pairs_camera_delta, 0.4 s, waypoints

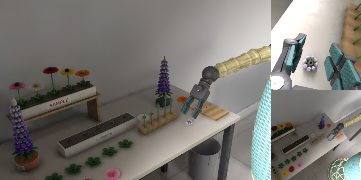R 280 116 1526, -49 86 -12, -70 -31 64, 49. Camera 863, -2 -89 -45

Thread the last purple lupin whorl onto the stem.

position x=-1 y=+35 z=+19 rotation rx=+0.0 ry=+0.7 rz=+0.4
